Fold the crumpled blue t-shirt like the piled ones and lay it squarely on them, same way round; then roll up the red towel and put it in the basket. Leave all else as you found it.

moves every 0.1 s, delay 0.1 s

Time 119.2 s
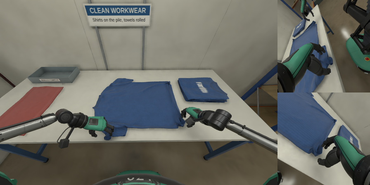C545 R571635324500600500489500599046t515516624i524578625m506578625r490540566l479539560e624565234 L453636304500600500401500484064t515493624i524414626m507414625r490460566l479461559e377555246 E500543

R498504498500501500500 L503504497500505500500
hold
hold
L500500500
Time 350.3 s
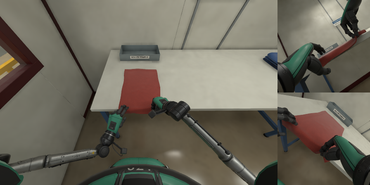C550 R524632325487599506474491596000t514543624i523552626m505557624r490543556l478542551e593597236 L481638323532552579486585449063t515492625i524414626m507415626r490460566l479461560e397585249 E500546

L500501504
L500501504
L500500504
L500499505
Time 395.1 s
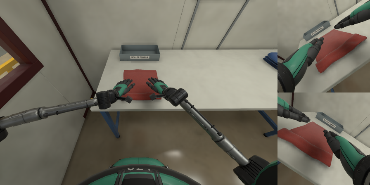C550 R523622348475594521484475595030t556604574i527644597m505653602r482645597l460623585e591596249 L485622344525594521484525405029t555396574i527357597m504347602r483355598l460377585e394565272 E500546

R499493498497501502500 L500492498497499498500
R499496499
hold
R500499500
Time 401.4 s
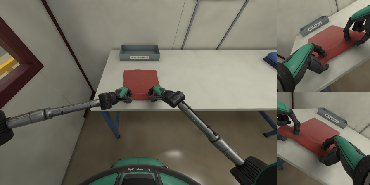C550 R521631348471594516486479597029t515525624i524569625m506570625r490540566l478539560e589597248 L486631345528595516486520403029t515475624i524431625m507431625r490460566l479461560e397568272 E500546

L501501500
R499502500
L500501500
L500501500
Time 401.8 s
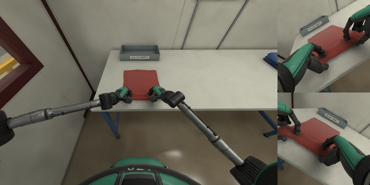C550 R521631348471594516486479597029t515525624i524569625m506569626r490540566l478539560e589598248 L486631345528595516486520403029t515475624i524431625m506431625r490460566l479461560e397568272 E500546

R500501500 L500502500
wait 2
Ri500499500m500498500 Lt500499500
R500501501t500503501i500495500m500494500 L500500501t500496500i500504500m500504500
R499501502 L500500502
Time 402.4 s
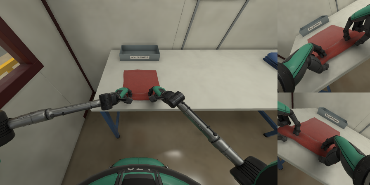C550 R521631348471594516486479597029t515525624i524569625m506569626r490540566l478539560e589598248 L486632345528595516486521403029t515475624i524431625m506431625r490460566l479461560e397569272 E500546

R499501502t500504500i500495500m500494500 L501500502t500496500i500504500m500504500
R500501502t500506500i500495500m500494500 L501500502t500497500i500504500m500505500
R500501502i500495500m500494500 L501500502t500497500i500504500
R500501502t499505500i500494500m500493499 L501500502t500497500i500504500m500505500
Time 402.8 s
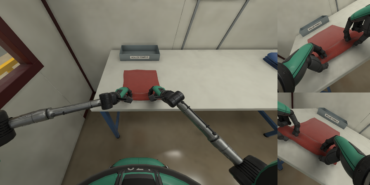C550 R521631349471594516486479597019t516529625i524563626m506563626r490540566l478539560e589598249 L486631346528595516487520403020t515470624i524436625m507435625r490460566l479461560e398569273 E500546

R499502502t499505500i500494500m500493499 L500501502t500497500i500505500m500505500
R500502502t499505500i500494500m500493500 L500501502t500497500i500505500m500505500
R500501501t499506500i500493500m500494500 L501501502t500496500i500505500m500505500
R500502501t500507499i500493499m500499499 L501501503t500496500i500505500m500505500
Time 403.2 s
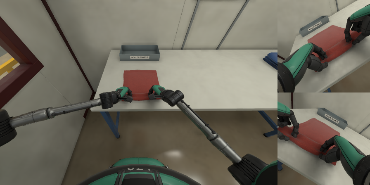C550 R521631350471594516486479597008t515534625i524556626m507557626r490540566l478539560e588598250 L486631347528595516486521403011t515467624i524442625m507440625r490460566l479461560e398569273 E500546

R499502502t500508499i499492499 L500501503t500496500i500505500m500506500
Rt500509499m499497499 L500501502t500495500i500505500m499506500
R500501502t502523492i496490496m499489496r500500498l501500498 L500501502t500494500i500506500m499507500
Rt504538481i494482492m498481491r500500497 Lt499493500i500506499m500502499
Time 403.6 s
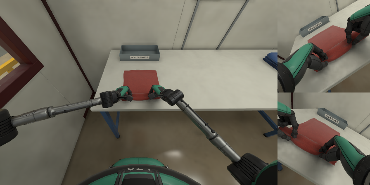C550 R521631351471594516486479597003t515536626i525551626m507556625r490540566l478539560e588598250 L486631348528595516486521403004t516465625i524447626m507444626r490460566l479461560e398569274 E500546

Rt506547471i493477488m498477487r500500497l501500497 Lt500485495i498507497m500508496r500500499l500500499
Ri493477488r500500497 Lt503467486i495515494m498517491r500500497l500500497
Rr500500497l501500497 Lt505455474i492521489m497524486l501500497
Rr500500497 Lt506454472i493523488m496524485r500500497
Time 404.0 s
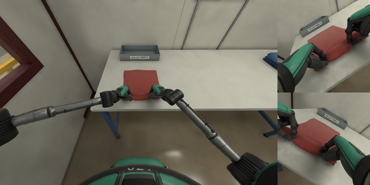C550 R521631351471594516486479597000t515538625i524550626m506553625r490540563l479539557e588597251 L486631348528595516486521403000t516464625i524450625m508446626r490460565l478461559e398568274 E500546

Rr500500497l500500498 Li493522488m495523486r500500497l501499498
Rr500500497l500500498 L499502500r500500497l501499498
Rl500501498 Lm497523486r500500497l500500498
R501501501499500500500r500501498l500501498 L499501500499499500500t506454473r500500497l500500498
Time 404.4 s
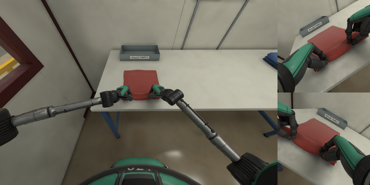C550 R521631351471594516486479597000t515538625i524550626m506553625r490540559l479539554e588598251 L487631348528594516486521403000t515463625i524452625m506447626r490460561l479460555e398568274 E500546

R501500501498500500500 L499500501498499500500i495514492l500500498
R501498502497501500500l500501499 L499498502497499500500m497524485r500499497l500499498
R500496502496501500500r499501499 L500496502495499500500l500499498
R500494503495502500500l500501499 L500495502494498500500i494516490m497525485
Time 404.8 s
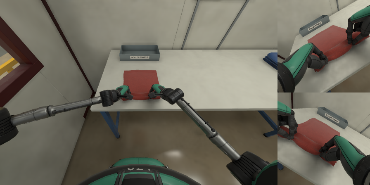C550 R521630351471595514487481597000t515538625i524550626m506553625r491541557l479540552e588597251 L486630348528595514487518403000t515461625i522457623m507447626r490460558l479460553e398568274 E500546

R500493503494502500500r499501499l500501499 L499494503494498500500r499499499l500499499
R500493504494502500500r500502499 L499493504494498500500
R500493504494501500500 L500493505494498499500i494516491r500498499
R500494504493501500500 L500494505494499499500
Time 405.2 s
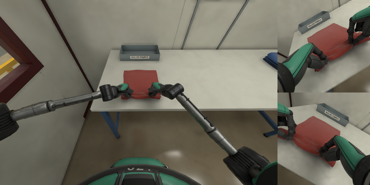C550 R521628352472596507489490599000t515539625i524550626m506553625r490542556l478542551e586596255 L486628349528596507490510401000t515461625i522457623m506447626r490459556l478458551e399565277 E500546

R501494505493501501500 L500495505494499500500
R501495505494501501500 L500495505494499500500
R500495505494502501500 L499495505494499499500
R500495505494502501500 L499494505494499499500
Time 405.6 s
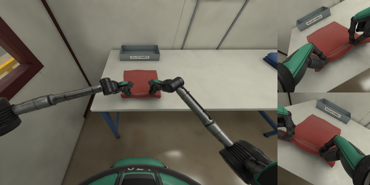C550 R521626354471596498491499600000t515539625i524550626m506553625r490543556l478542551e585595260 L486626351529596498492501400000t514461625i522457623m506447626r490457556l478458551e401563279 E500546

R500495505494501501500 L499495505494498499500
R501496506494501500500 L499496506494498499500
R501496507493501500500 L499496507493499499500
R501496507493502501500t506545473 L499496508493499499500
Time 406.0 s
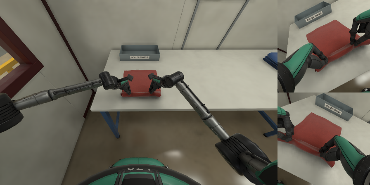C550 R521624356470595490493508599000t515539625i524550626m506553625r490543556l478542551e582593265 L486624353531595491494492400000t514461625i522457623m506447626r490457556l478458551e402561282 E500546

R500497507494502501500 L499496508494499500500
R501497508494501501500m498479487 L499497508494498500500
R501496508494501501500 L499497508494498499500
R501497508494502501500 L499497508494499499500
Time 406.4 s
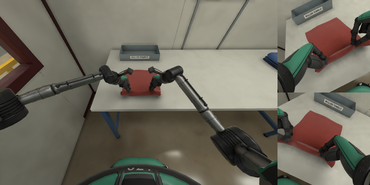C550 R521623359468593481494518598000t515539625i524550626m506553625r490543556l478542551e580591271 L485623356532593482496482402000t514461625i522457623m506447626r490457556l478458551e405560285 E500546

R500498508494502501500 L499498508494499499500e507495508
R500499509494502500500 L499499509494498499500
R501500510494502500500 L500500510494498499500
R501500510494502501500 L500500511494498500500
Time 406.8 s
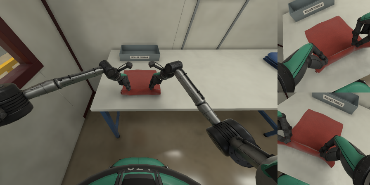C550 R521621362467591474497527596000t516539625i524550626m506553625r490543556l478542551e576588276 L485621359534590474498473404000t514462625i522458623m506447626r490457556l478458551e408558288 E500546

R500500510494502501500 L500501511494498500500
R500501510494502500500 L499502510494498500500
R500503510494501500500 L499503510494499500500
R500505510494501500500 L500504510495499500500
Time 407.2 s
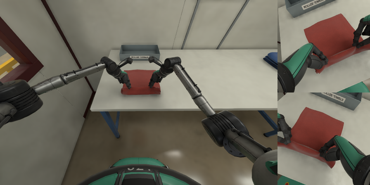C550 R521622366465587466499536593000t516539625i524550626m506553625r490543556l478542551e572584282 L485622363535587467500464407000t514462625i522458623m506447626r490457556l478458551e414558291 E500546

R500506509495500500500 L500506509495499500500
R500508507496500500500 L500508508495500500500
R500509505497500500500 L500510506
R500508504 L500509503499500500500
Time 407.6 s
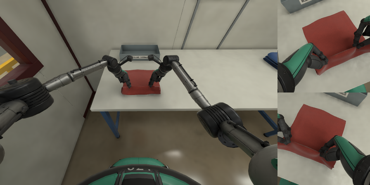C550 R521625370465584460499543590000t516539625i524550626m506553625r490543556l478542551e568580287 L485624367536584460501457410000t514462625i522458623m506448626r490457556l478458551e421559294 E500546

R500507502 L500507502
R500504501 L499504501
hold
hold
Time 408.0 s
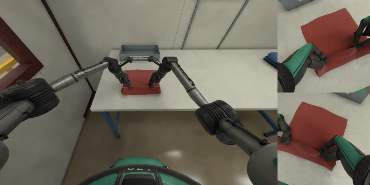C550 R521628371465584458499544590000t516539625i524550626m506553625r490543556l478542551e566579288 L485628368536584459500456410000t514462625i522458623m506448626r490457556l478458551e423560295 E500546

L500500500
R500500501t505538479i494483491m498484490r500500501l500500501 L500500501t506462479i497509495m498519489r499500501l500500501
Rt502515493i498499498m499499497r500497503l500499503 Lt503484493i501495501m500502496r499500503l501502503
R500499501t500490499i501515500m500514500r500497506l500499505 L500499501t501508499i502477502m500487499r500502508l501503505
R501498501t500484500i499518500m500516501r500499505l501498507 L500499501t500516500i502477503m500483500r500502505l500501504
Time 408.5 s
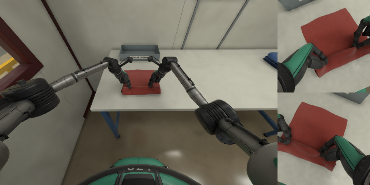C550 R521628371465584459499544590000t515539625i524552626m506554624r490542557l478541552e566578288 L485628369536584459501456410000t515461625i522456623m506446626r490458557l478459552e424560295 E500546

R501498501t500481500i499518499m500516501r500500504 L500498501t501520501i501476501m500485500r500501503l500501503
R500497501501500500500t499490501i499509500m500507501l501499503 L501497501501501500500t500511500i500483499m500490499r500500502
R499495501503499500500t500497500i500502500m500501500r500500502 L501495501503501501500t500503500i500493499m500498500l501500502
R500492500505498499500t500501500r500500502l500500501 L500492500505501501500t500499500i500501500m500502500r500500502
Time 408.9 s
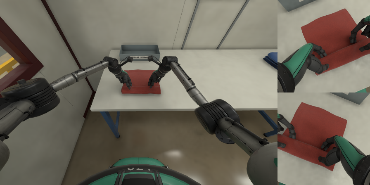C550 R521627372465584459500544590033t515523624i523571625m506571625r490540563l479539559e566578289 L485627369536584459500456410034t515477624i524428625m507428625r490459563l478461557e424560295 E500546

R500490500506498498500r500500502 L500489500507502501500i500504501r500500502l500500502
R500489500508498499500i500499500r500500502 L500488500508503501500i500504501m500502500
R500489499509498499500 L501489499508503502500l500500501
R500492496509498499500 L500492496509502501500i500501500e485495495
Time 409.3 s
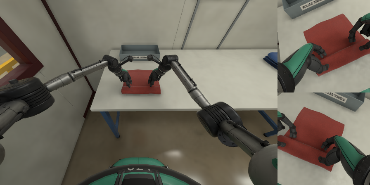C550 R521623372467588466497535594032t515523624i524570626m506570625r490540565l478539560e569580287 L485623370533588466498465406032t515477624i524429625m506430625r490459566l478461559e420559294 E500546

R499496494508498499500 L501495493509502500500
R500498492509498500500 L500498492509502500500
R499498492509498500500 L500500491509502500500
R500499492509498500500 L500499491509502500500
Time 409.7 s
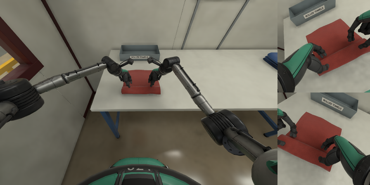C550 R521621371469592478495522597031t515524624i524570626m506570625r490540566l478539560e573585281 L485621368531592478496478403031t515477624i524430626m506430625r490459566l478461559e413558291 E500546

R500499492509498500500 L500498492509502500500
R501500491509498500500 L501499492509502500500
R500499492509498500500 L501499491509502500500
R500499492509499500500 L500499490509502500500
